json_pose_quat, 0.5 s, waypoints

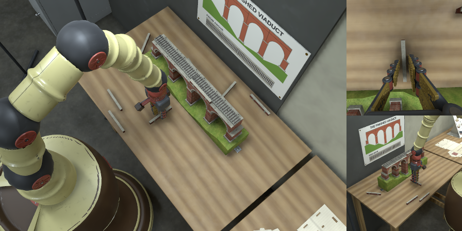R 489 37 34, 0 0 -100, 1 100 0, 22. Base. Camera 223 -429 1298, 22 31 -93, 78 -63 -3
{"arm": {"position": [0.489, 0.037, 0.034], "rotation": [0.001, -0.006, -1.000, 0.002], "gripper": 0.022}, "base": [0.000, 0.000, 0.000]}

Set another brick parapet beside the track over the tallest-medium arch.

{"arm": {"position": [0.489, 0.037, 0.032], "gripper": 0.000}}
